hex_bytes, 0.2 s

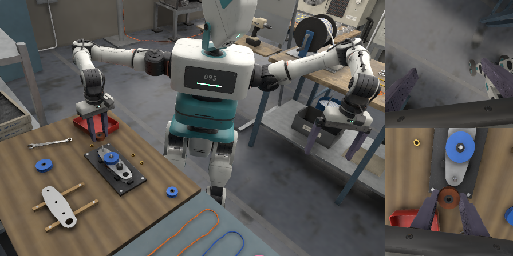R -303 751 879, 0 100 0, -72 0 -70, 41. L 517 604 703, 0 100 0, -99 0 11, 128. Base. Camera 845, 6 61 79, 100 -9 0

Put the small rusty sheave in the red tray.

5C576184B800800800C27800800800800800800000800800800
